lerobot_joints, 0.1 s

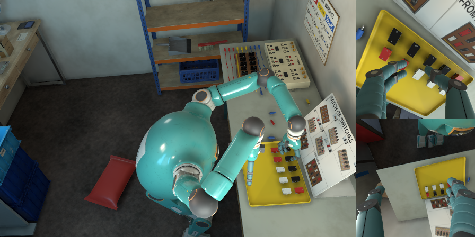R joints 8 139 67 105 -35 104 152, 320 -190 1153, 0 0 -100, 0 100 0, 126, tips 0 -75 146, 12 74 147, -12 74 147. L joints 130 50 -89 93 -72 83 22, 514 50 907, -2 0 -100, 68 -73 -1, 36, tips 0 27 145, 12 -26 147, -12 -26 146. Torso joints 368. Base. Camera 272 -866 2188, -20 64 -74, 98 16 -12
{"right_j1.pos": 8.5, "right_j2.pos": 139.5, "right_j3.pos": 66.8, "right_j4.pos": 104.9, "right_j5.pos": -35.2, "right_j6.pos": 104.1, "right_j7.pos": 152.1, "right_grip.pos": 100, "right_thumb_x.pos": 0.0, "right_thumb_y.pos": -74.9, "right_thumb_z.pos": 145.6, "right_index_x.pos": 11.5, "right_index_y.pos": 73.6, "right_index_z.pos": 146.7, "right_middle_x.pos": -11.5, "right_middle_y.pos": 73.6, "right_middle_z.pos": 146.7, "left_j1.pos": 130.1, "left_j2.pos": 49.7, "left_j3.pos": -88.6, "left_j4.pos": 93.4, "left_j5.pos": -72.1, "left_j6.pos": 83.4, "left_j7.pos": 22.4, "left_grip.pos": 29, "left_thumb_x.pos": 0.0, "left_thumb_y.pos": 27.2, "left_thumb_z.pos": 145.3, "left_index_x.pos": 11.5, "left_index_y.pos": -25.9, "left_index_z.pos": 146.6, "left_middle_x.pos": -11.5, "left_middle_y.pos": -26.1, "left_middle_z.pos": 146.1, "t1.pos": 368.0, "forward.pos": 0.0, "left.pos": 0.0, "turn_left.pos": 0.0}

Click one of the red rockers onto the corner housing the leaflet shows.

{"right_j1.pos": 8.5, "right_j2.pos": 139.4, "right_j3.pos": 66.8, "right_j4.pos": 105.0, "right_j5.pos": -35.2, "right_j6.pos": 104.1, "right_j7.pos": 152.1, "right_grip.pos": 100, "right_thumb_x.pos": 0.0, "right_thumb_y.pos": -74.9, "right_thumb_z.pos": 145.6, "right_index_x.pos": 11.5, "right_index_y.pos": 73.6, "right_index_z.pos": 146.8, "right_middle_x.pos": -11.5, "right_middle_y.pos": 73.6, "right_middle_z.pos": 146.8, "left_j1.pos": 130.2, "left_j2.pos": 38.3, "left_j3.pos": -87.1, "left_j4.pos": 80.6, "left_j5.pos": -72.8, "left_j6.pos": 85.2, "left_j7.pos": 8.6, "left_grip.pos": 29, "left_thumb_x.pos": 0.0, "left_thumb_y.pos": 27.2, "left_thumb_z.pos": 145.2, "left_index_x.pos": 11.5, "left_index_y.pos": -25.7, "left_index_z.pos": 146.5, "left_middle_x.pos": -11.5, "left_middle_y.pos": -26.2, "left_middle_z.pos": 146.0, "t1.pos": 368.1, "forward.pos": 0.0, "left.pos": 0.0, "turn_left.pos": 0.0}
